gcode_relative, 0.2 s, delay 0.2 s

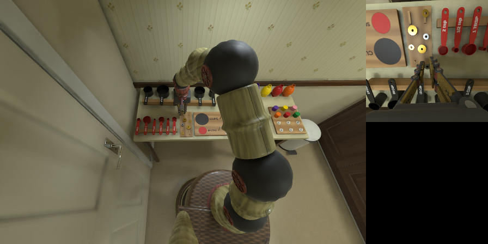R 535 250 58, -1 -1 -100, -12 99 -1, 13. Camera 42 201 866, 46 4 -89, 10 -100 0

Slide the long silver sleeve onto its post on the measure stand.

G91 G1 X0.8 Y-2.3 Z37.4 A0.0 B0.0 C0.0 S10.0
